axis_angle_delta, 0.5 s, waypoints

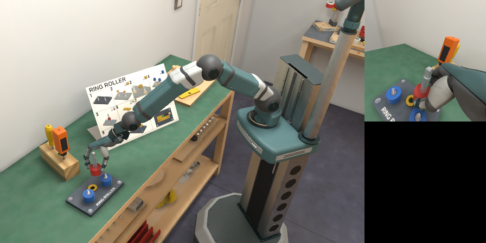R 797 -22 111, 29 40 -87, 78 -62 -3, 37, tips 16 20 124, 21 71 125, 4 72 125. Base. Camera 912 993 1133, -33 -71 -62, -92 38 7

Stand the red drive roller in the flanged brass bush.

position: 2.3 2.0 -3.6; rotation: 0.21 -0.22 0.95 1.6; gripper: 2.2; thumb: 0.3 2.0 -0.5; index: 0.0 -1.3 -0.3; middle: 0.0 -0.7 -0.2
